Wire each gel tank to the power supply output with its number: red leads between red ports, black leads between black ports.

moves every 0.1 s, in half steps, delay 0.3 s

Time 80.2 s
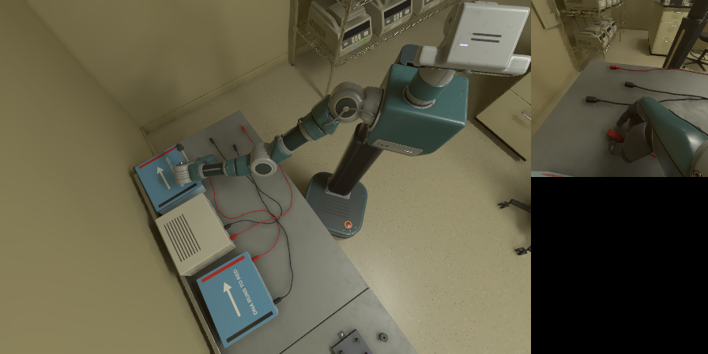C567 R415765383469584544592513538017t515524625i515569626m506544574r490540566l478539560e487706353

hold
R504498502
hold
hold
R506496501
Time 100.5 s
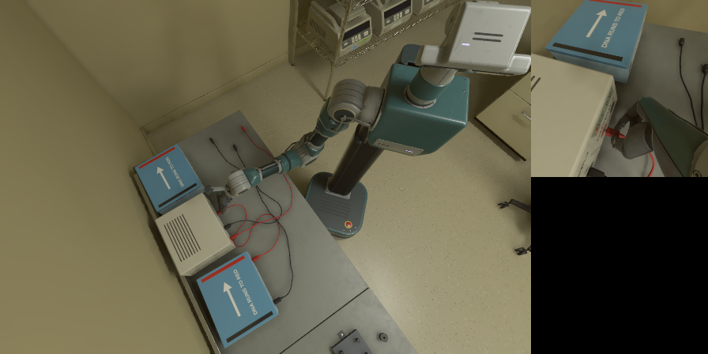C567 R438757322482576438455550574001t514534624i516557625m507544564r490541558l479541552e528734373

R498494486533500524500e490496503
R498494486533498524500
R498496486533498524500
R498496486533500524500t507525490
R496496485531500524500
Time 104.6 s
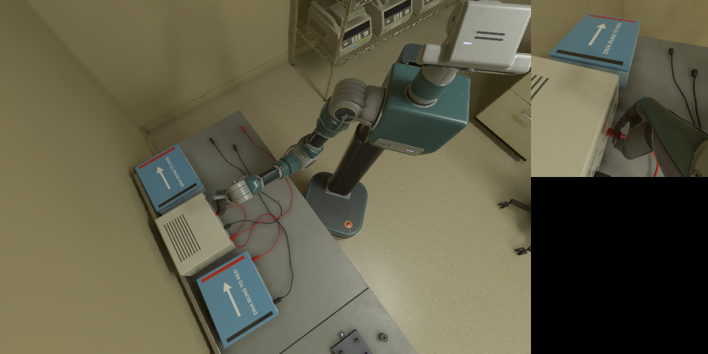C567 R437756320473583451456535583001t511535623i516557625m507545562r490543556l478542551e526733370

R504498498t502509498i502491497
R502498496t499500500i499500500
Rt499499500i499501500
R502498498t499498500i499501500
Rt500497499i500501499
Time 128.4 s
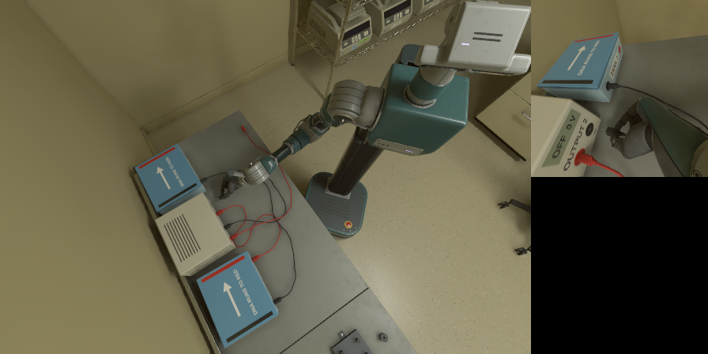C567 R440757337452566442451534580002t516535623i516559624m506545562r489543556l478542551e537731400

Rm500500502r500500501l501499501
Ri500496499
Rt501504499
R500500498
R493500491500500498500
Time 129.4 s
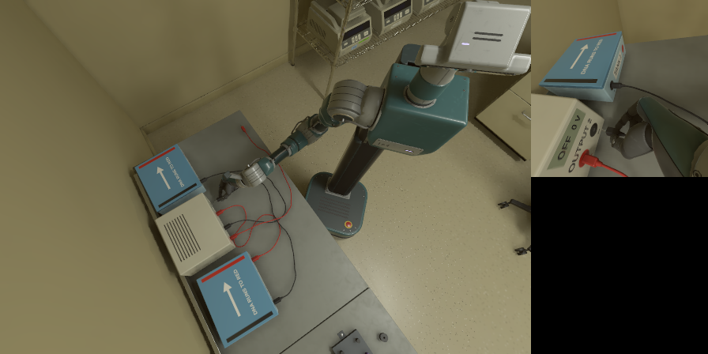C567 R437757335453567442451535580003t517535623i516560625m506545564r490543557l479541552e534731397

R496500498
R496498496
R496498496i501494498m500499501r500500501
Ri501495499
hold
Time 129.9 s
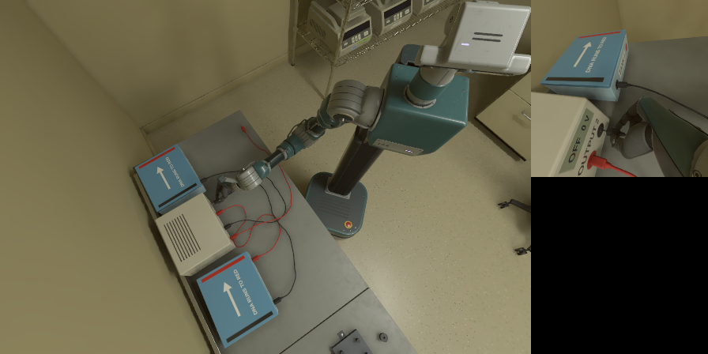C567 R434757333454568444453534581002t516535623i516560625m506545564r490543557l479541552e530732394

R500498498t501505499i501494498
Rt501506498i501492497m500501499r500500499
Rt501508498i501491497r500500498l500501499
Rt502512496i502488496
R498498498494500495500t503520492i504481492r500500499
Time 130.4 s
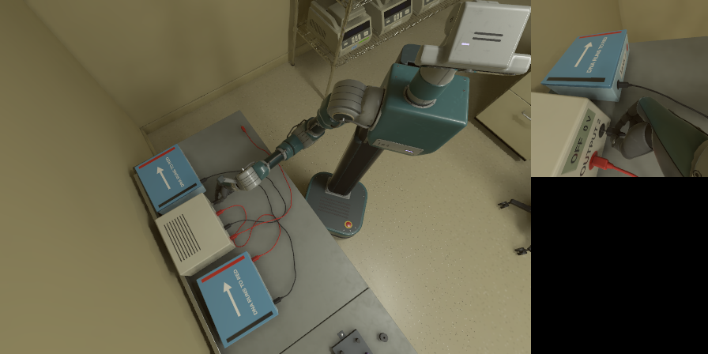C567 R434757333454568444453535581002t516535623i516560625m506544565r490543558l479541552e530732393

R496498498489502489500t503523491i504477490
R494496497486504484500m500500499e483496494
R495496493484502484500i501476489
R493498493478502481500t504521491i501476489r500501499
R491500493476500483500
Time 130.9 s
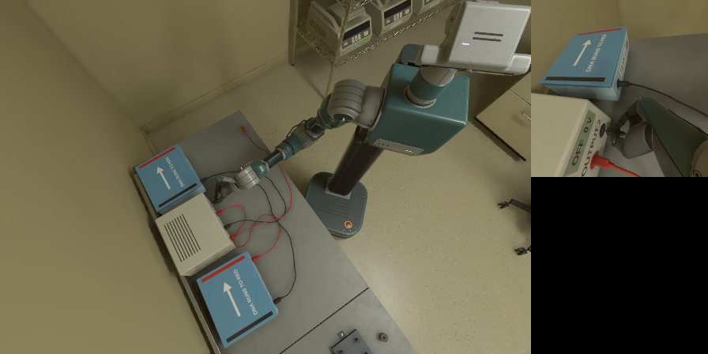C567 R433757333456568441455539580001t516536623i519559625m506545564r490543556l478542551e529732392

R493498491494500497500
R497496490519500512500
R497498488530498520500
R495498487534498522500t506522491i504477490
R496498485533500524500e485498492
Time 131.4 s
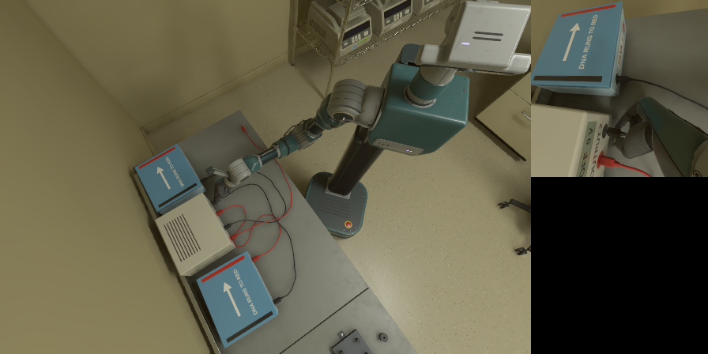C567 R432757332463564433462555574001t515536623i516559624m506545563r490543556l478542551e527731391

R498498486533500524500
R496498485533498524500
R494496485528498519500t506521491i501476489
R491496489505500507500
R489498493481500490500
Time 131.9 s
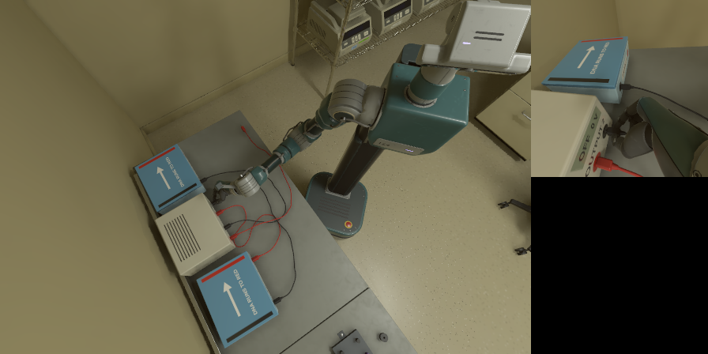C567 R432757331451574454454523586000t515537623i519559625m506545563r490543556l478542551e525731390

R488500497468500482500t508522491i503477490
R488502497466500480500
R493500495466500480500e495498506
R493500493466498480500
R491500493464498480500
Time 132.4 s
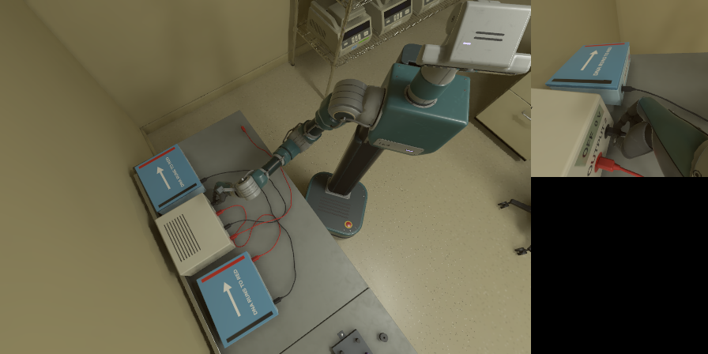C567 R431757330451573453454524586000t515537623i517559624m506545563r490543556l478542551e525731389

R491498491468500482500
R491498489492500497500t509523490
R491496487515498512500
R491496487517498512500
hold
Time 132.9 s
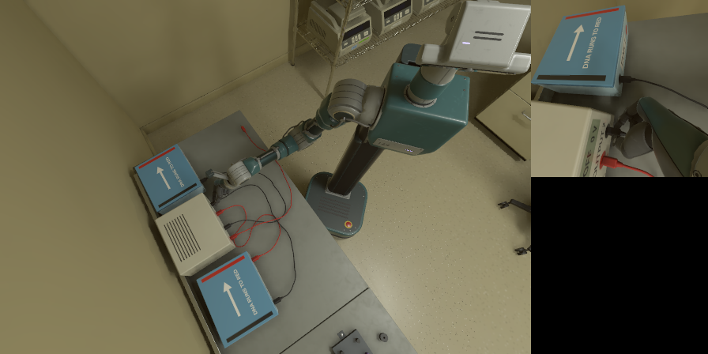C567 R431757331463564433462556574001t515536623i518559624m506545563r490543556l478542551e526731390

R491496489
Rt503522491
hold
R499496494
R504498496
R506498499
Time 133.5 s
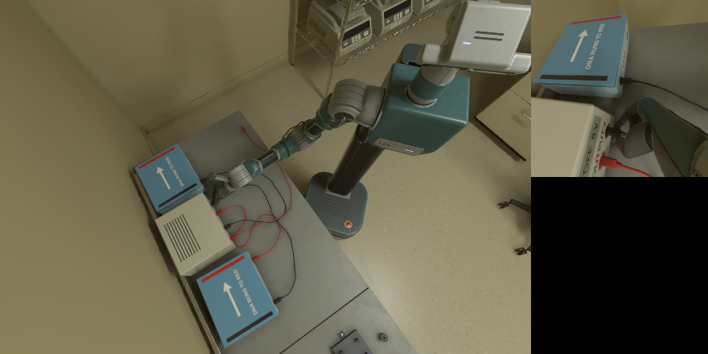C567 R431757331461568438459548578000t515537623i518559625m506545563r490543556l478542551e525731389

R506498499t502517494i501482493
R504498496t500506498i500494498
R502498496t499499500i500501500
hold
Rt500498500i501501500
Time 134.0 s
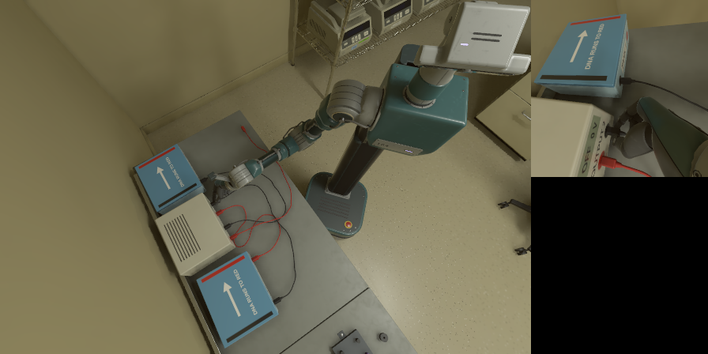C567 R431757331460567438459548578001t515537623i518560625m506545563r490543556l478542551e526731390

R504498498t500497500i500501500
R506496501t500492500i500505500m500500502r500499501l500499501
R508488503t500491501i498507500m500499506r500500503l500500503
R511478507i497508500r500499504l500499504e499496512
R519466512t500496501i497503500m500500506r500497505l501497504e502496516
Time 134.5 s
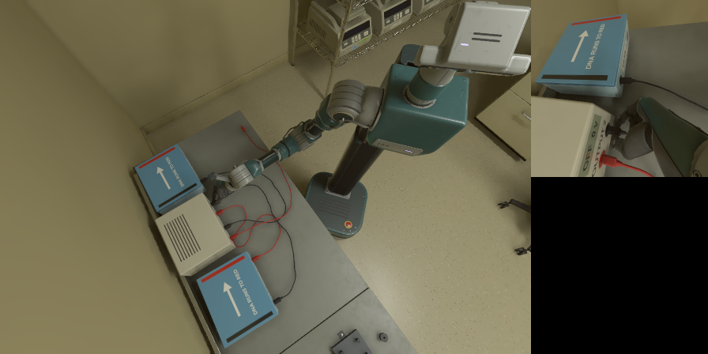C567 R432757330460567438459548578005t515534623i518564626m506545563r490543556l478542551e526731390

R524462517i498499500m500500506r500498506l501498505e506496517
R519474512t500498500r500500504e505498511
Rm500500502r500501503
Rm500500501r500500502l500500502
Rm500500501
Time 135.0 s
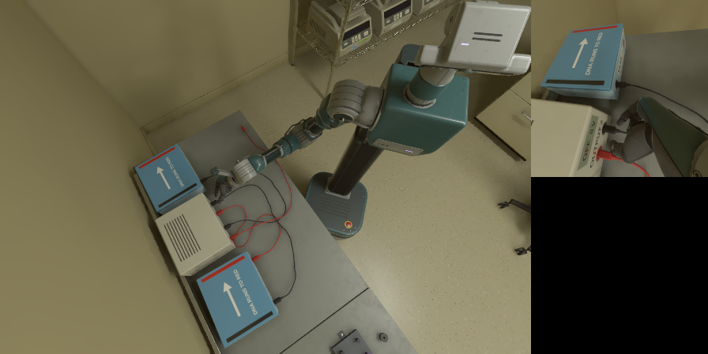C567 R436750333460567438459548578016t515525624i515570626m506544572r490540563l479539557e527731393

Rr500499501
hold
R507498513502508500500
R514496538508522501500
R520496555512532499500
R519496561512534499500e514504500
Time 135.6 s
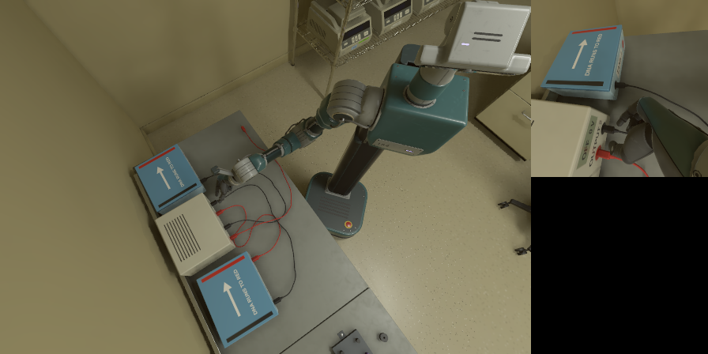C567 R436749333460567438459548578017t514524624i515569626m507544574r490540566l478539560e528731393

R519498561512534499500e510502501
R519498563514534500500e510502499
R517496560514536500500e509504495
R517496558512536499500e505504493
R517498558512534499500e505502494
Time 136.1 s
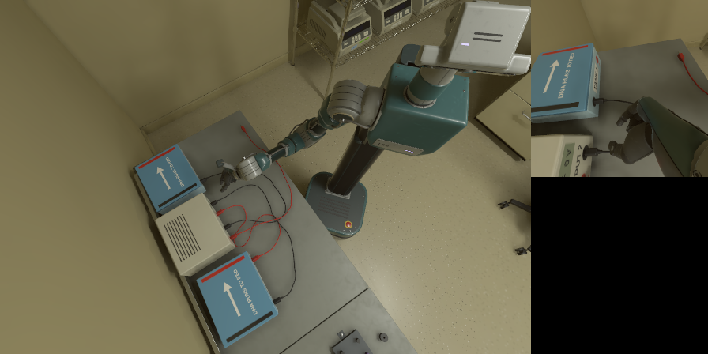C567 R440749347447572456481540590017t514524624i515569626m507544574r490540566l478539560e532732393

R517498558514534500500e503502494
R517498558514536500500e499500494
R517498558512536499500e496500496
R517498560512534497500
R517498560514534498500
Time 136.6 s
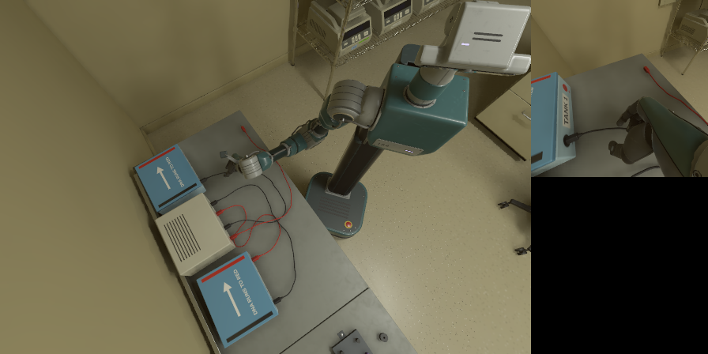C567 R444749364438577484511529595017t514524624i515569626m507544574r490540566l478539560e535733392

R515498558514534500500e503506474
R515498558512534499500e506508466
R515498558512536499500e502508464
R513498560514536500500e501508460
R513500558514534500500e499506454
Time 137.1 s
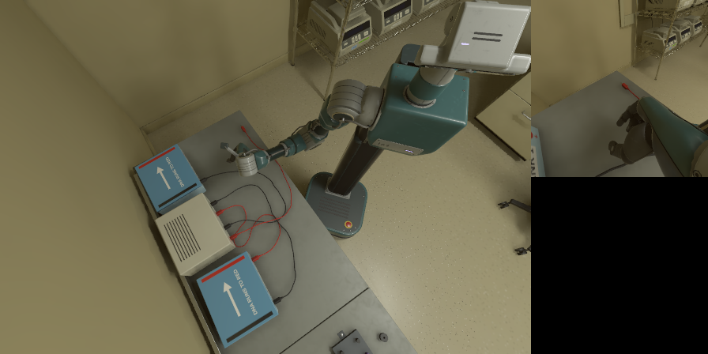C567 R448749381438578513541518589017t514524624i515569626m507544574r490540566l478539560e535734390

R513498558512534499500e495504457
R515498558512534499500e488502464
R513498560514536500500e481498470
R511498558514534500500e479496475
R510498550512528499500e478496483
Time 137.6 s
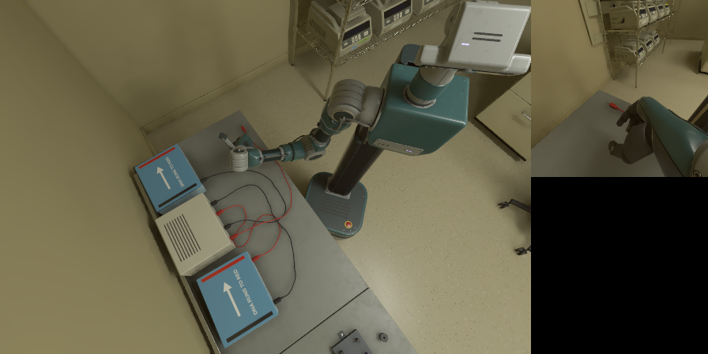C567 R452748398448575540568508573017t514524624i515569626m507544574r490540566l478539560e536735379

R510500537508522499500e482498486
R507498527506516501500e485496486
R504498517504510500500e489496489
hold
hold
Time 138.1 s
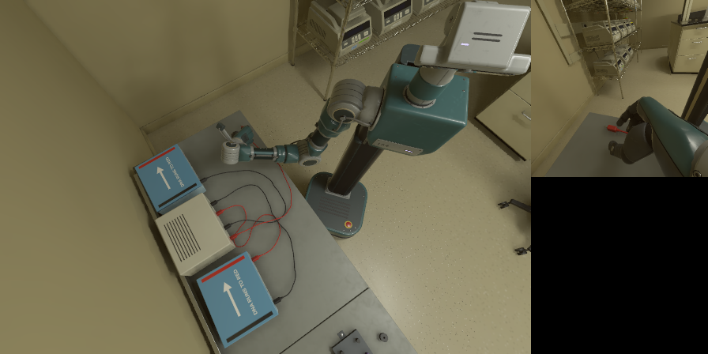C567 R455749413463571560585500553017t514524624i515569626m507544574r490540566l478539560e531735374

hold
hold
R509524523500498500500e511504489
R515550544e523506474
R517560544500498502500e520504466
R512556534500498502500e512500465
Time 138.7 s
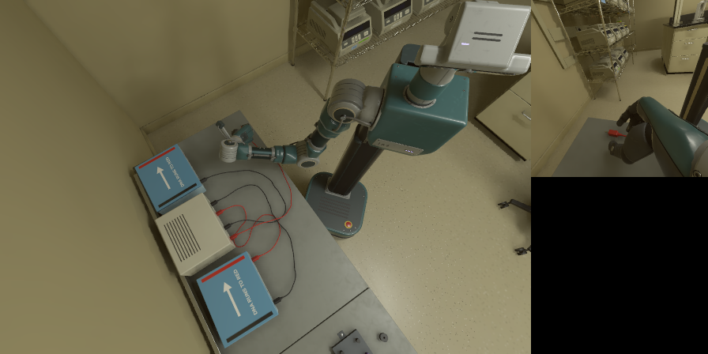C567 R456748415465570563587500549017t514524624i515569626m507544574r490540566l478539560e530735372

R508548517500498500500e505500476
R504536504
R502526500
R502518500
hold
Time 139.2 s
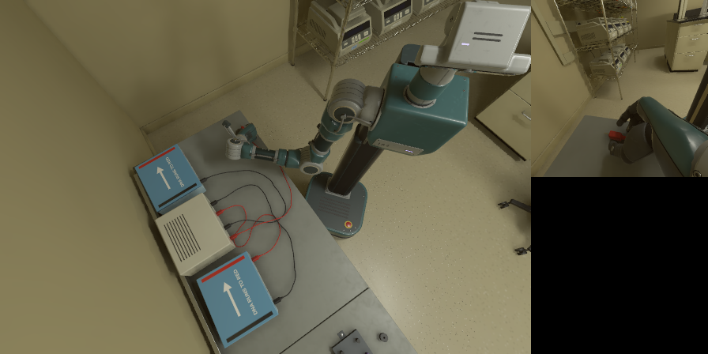C567 R459762424464570562586500550017t514524624i515569626m507544574r490540566l478539560e534735365

hold
R504500500t500502500i500497500
R504498500500502500500t499504500i500495500
Ri500494500
Rt499504500i500494500
Rt500504500i501494500
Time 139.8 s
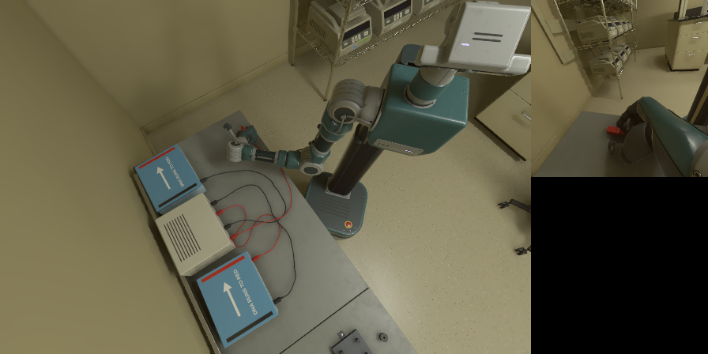C567 R459766424464569562586500550017t515524624i515569626m507544574r490540566l478539560e535735365

Rt500504500i501494500
Rt500504500i501494500
Rt500504500i501494500
Rt500502500i500498500
Rt500505499i501494498l501500499
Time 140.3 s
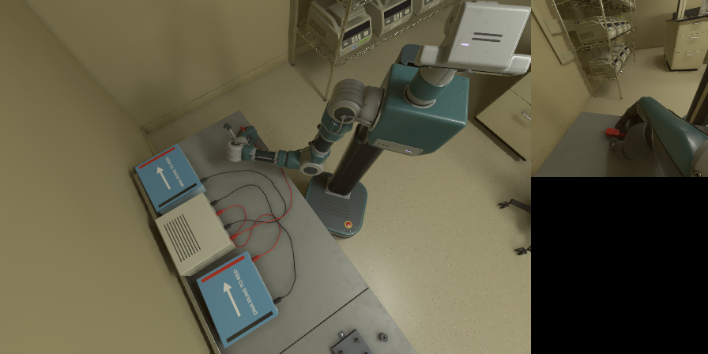C567 R459766424464569563587500550006t515530624i516560626m507544574r490540566l478539560e535735365

Rt501510497i502489496m500500497r500500497l501500497
R502498500t501514495i502485494
R502484500m500500497r500500497
R500470498t501515495i502485494m500500497r500500497l501500497
R491458495496490502500m500500497
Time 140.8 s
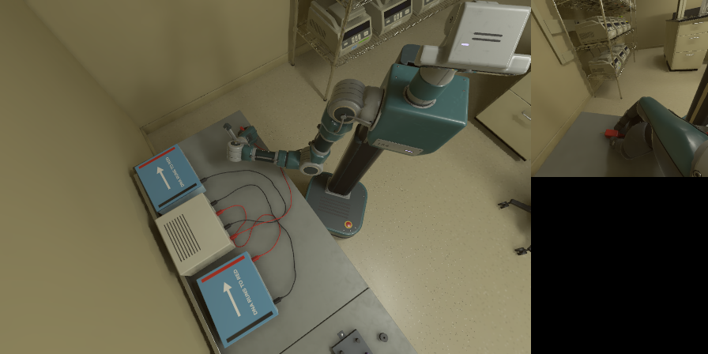C567 R459766424464569563587500550003t515532625i517556626m507544574r490540565l479539559e535735365

R479454490494478501500m500500497r500500497
R469468486494470501500m500500497r500500497l500500498
R466484484494466501500
R464492484492464503500m500500497r500501497l500501498
R464494484490464503500
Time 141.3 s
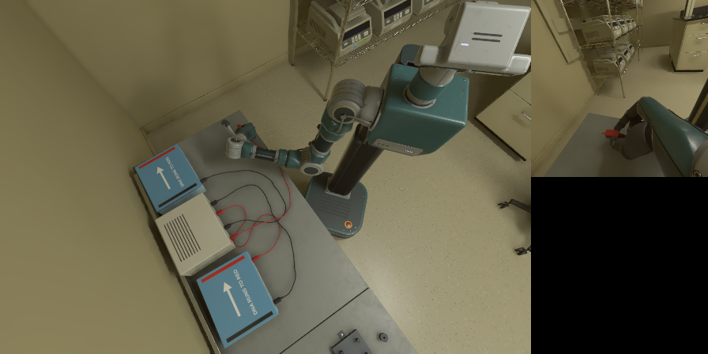C567 R456758423459571558583502556002t515532624i516556625m507544569r490540561l479539555e535736365

R464494484492464503500m500500497l500501499
R462494483492464503500e507502527
R462494483492464503500m500501498r499501499l500501499
R461494485492464503500
R461494485492462503500
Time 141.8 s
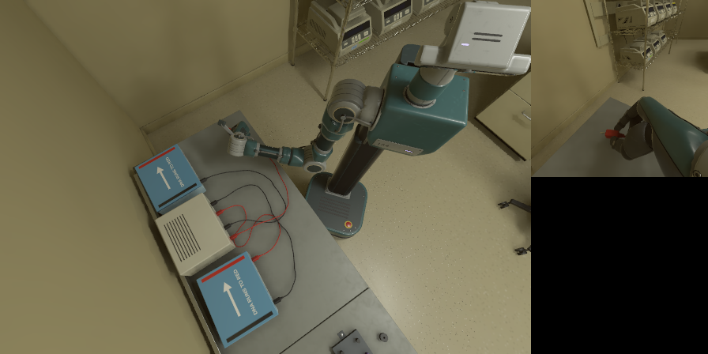C567 R445755418443573537561508579002t515532624i516556625m507544565r490541557l479540552e538736368

R461494485492462501500t502515496r500502499l500501499
R461494485490464501500
R461494485490464503500
R462494483492464503500e489494541
R462494483492464503500
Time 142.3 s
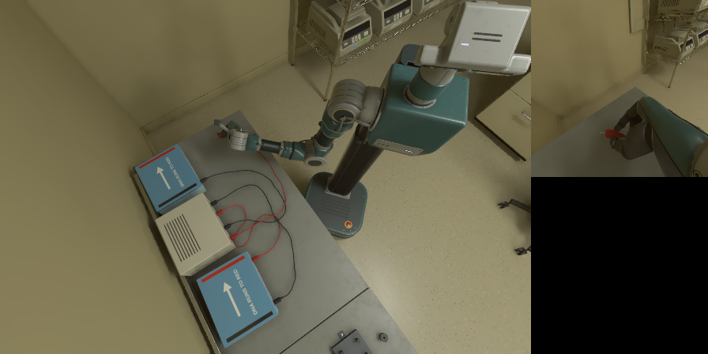C567 R434754413434574510531515594003t515532624i516556625m507545563r490542556l478541551e539736375

R459496485490464501500
R459496485490464501500
R459494485492464503500
R461494485492464503500
R459494485492464503500e472480551
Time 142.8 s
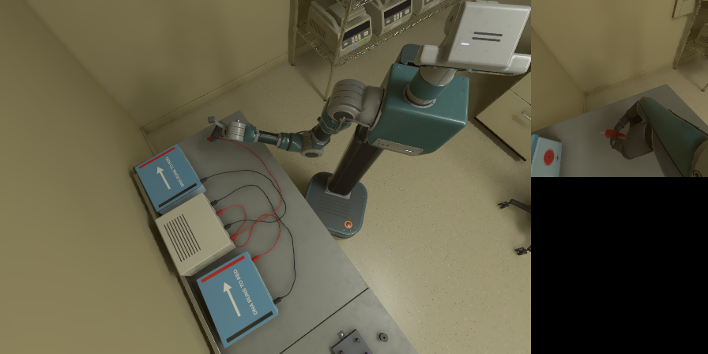C567 R423753407434573482499524597003t515532624i516556626m507545563r490543556l478542551e536735384

R460496483492464503500
R458500483490464501500
R458504483492466501500
R462518483494474501500
R472532485496484502500
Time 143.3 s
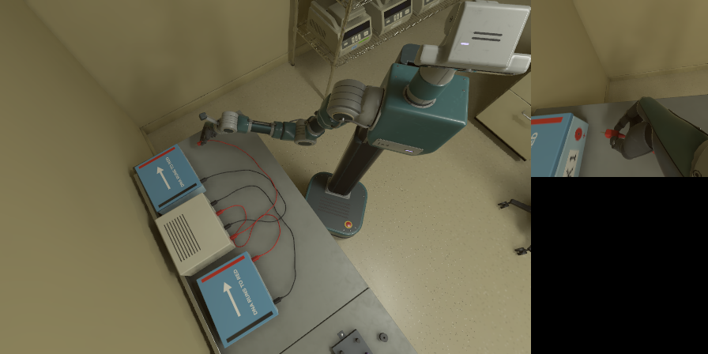C567 R411752402443569455467530589003t515532624i516556626m507545563r490543556l478542551e529731396

R483524488498492502500
R493510493
R496500496
hold
hold
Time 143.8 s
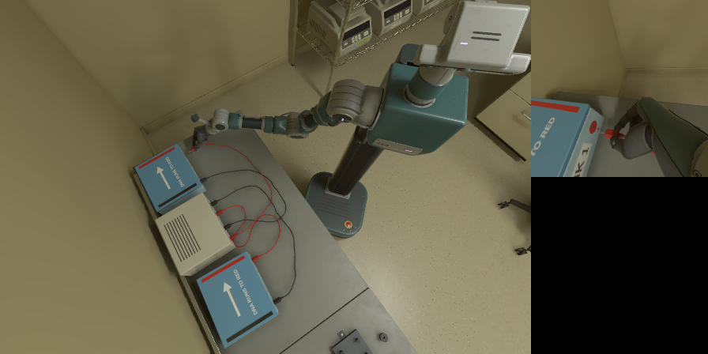C567 R402757398453565441449534579003t515532624i516556626m507545563r490543556l478542551e522726401

hold
hold
R502498498
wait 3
R490498497502506496500
R479498494505512494500
R479498492
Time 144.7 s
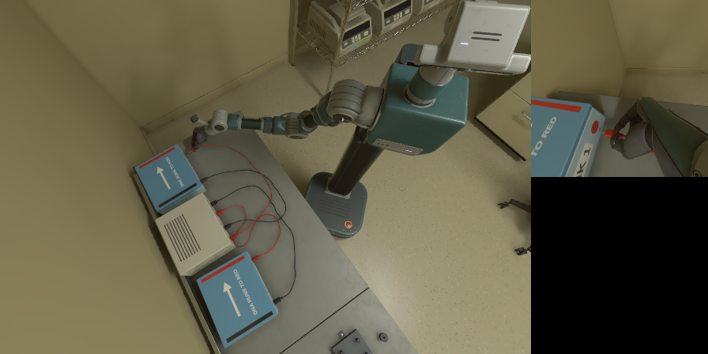C567 R402757397453565441449534579003t515532624i516556626m507545563r490543556l478542551e521726400

R489500493
R495500493
R496498496500500500500
R496498496
hold
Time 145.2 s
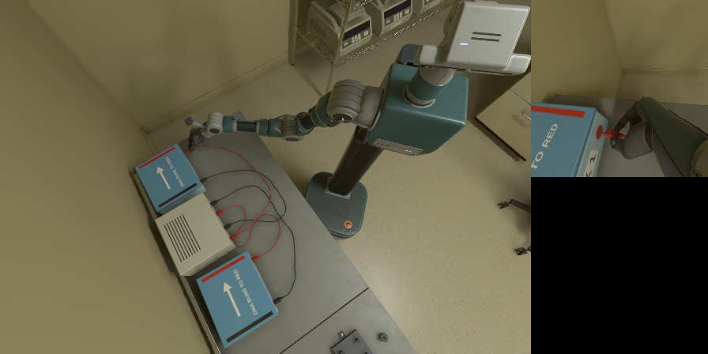C567 R397757396451568445454534582003t515532624i516556626m507545563r490543556l478542551e517725397

hold
hold
R496498498487500490500t504523491i504479491l500500501
R492500497474500481500t504527489i505475488
R490500497468500478500t504528489i505474488
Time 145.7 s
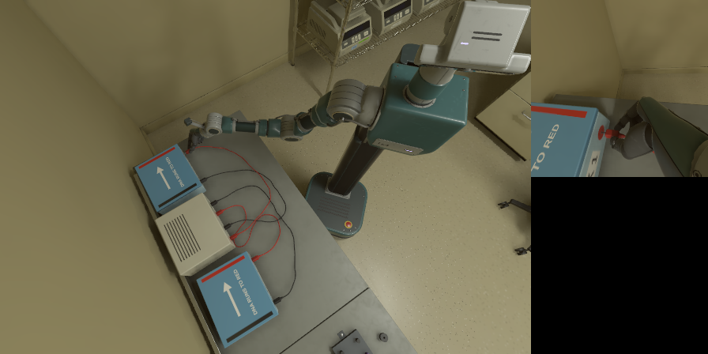C567 R397757396451568445454534582003t515532624i516556626m507545563r490543556l478542551e516725397

R491500495470500480500
R493496491493500495500l501500500
R497496490519500512500
R498496486532500522500
R498496484534500522500
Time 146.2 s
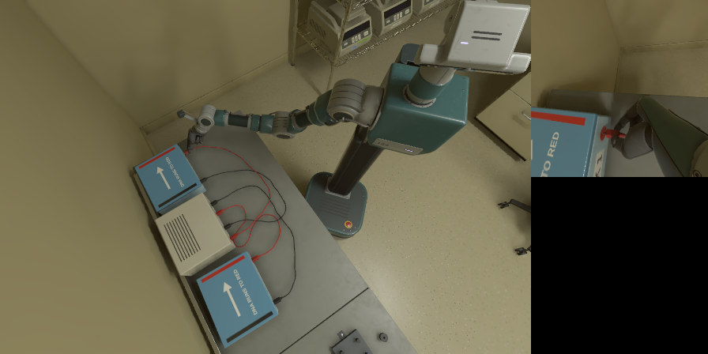C567 R395758395461561431461557572001t514534624i516556626m507545563r490543556l478542551e508721398

R496496483534500522500t507525490i506473487
R496498483533500524500
R496498483531498524500
R496498483528498521500
R491498487505500507500
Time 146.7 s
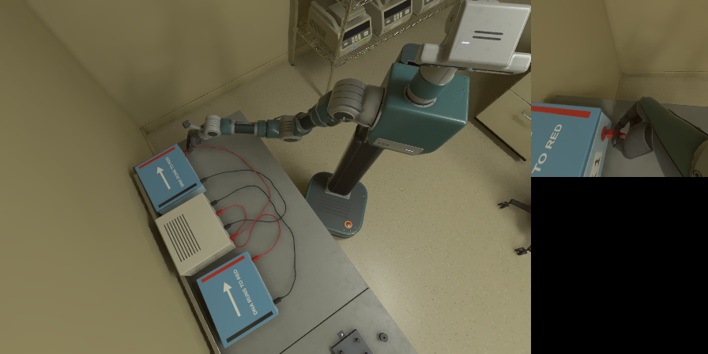C567 R395757395449570450454527585001t513534624i516556626m507545563r490543556l478542551e514725396

R489500491481500490500e475486511
R487500494470500482500
R487500494466500480500
R489500491466500478500
R489500489466498478500t508526489i505473487
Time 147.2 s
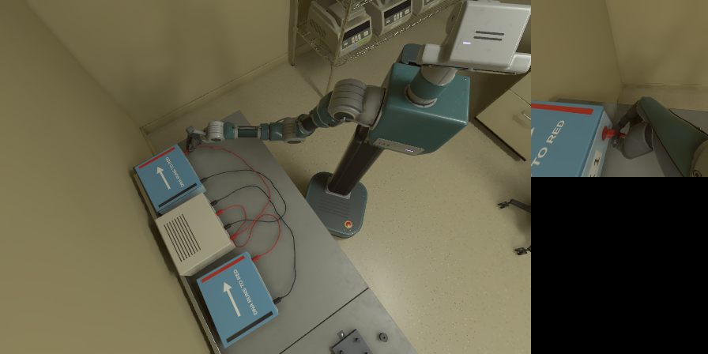C567 R395757394447571454453521586001t513534624i516556626m507545563r490543556l478542551e517727395

R489502489466498480500
R489500489470500482500
R490498485492500497500
R490496483515498512500
R490494483517498514500t505525490i505472486
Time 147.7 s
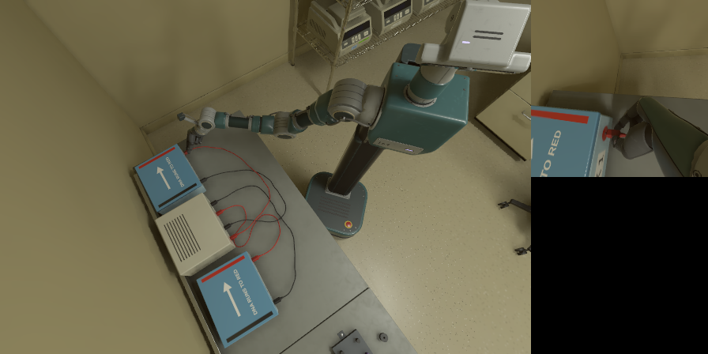C567 R395758395459563433460553575001t513534624i516556626m507545563r490543556l478542551e508721398

hold
R493498489
hold
R495498489
R499498492
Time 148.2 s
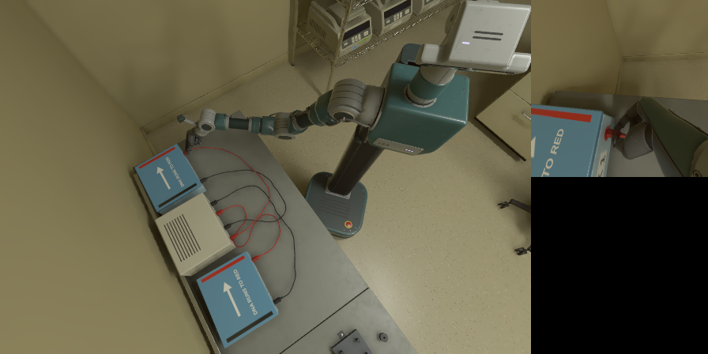C567 R394757394457565437458547577001t513534624i516556626m507545563r490543556l478542551e509721397

R504498496
R506498499500500500500
R506498497t503519493i504478491
Rt500507498i501492498
R503500494t499500500i500501500
Rt499499500
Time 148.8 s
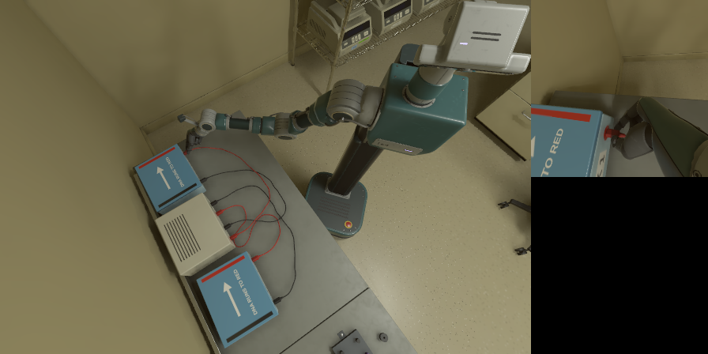C567 R394757394457565437458547577001t514534624i516556626m507545563r490543556l478542551e510722397

R502500496t500498500i500501499
R504500498t500497499i500501499
R506496501t500494500i499506499m500500502r500499501l500499501
R508488503t500491500i499512499m500501504r500499502l500500503
R511478505t501494501m500499507r500498506l500499504
